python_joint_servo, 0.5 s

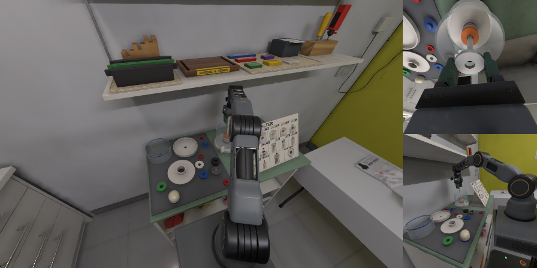R joints 26 51 49 0 80 -25, 604 -263 231, 0 0 -100, -1 -100 0, 53. Torso joints 511. Base. Camera 18 139 744, 69 -25 -68, -33 -94 0
arm.servo_j([0.450, 0.896, 0.853, -0.002, 1.396, -0.439])
arm.gripper.move(0.053)
torso.move(0.511)
base.move(0.000, 0.000, 0.000)

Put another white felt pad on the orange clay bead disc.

arm.servo_j([0.450, 0.906, 0.892, -0.002, 1.346, -0.439])
arm.gripper.move(0.045)
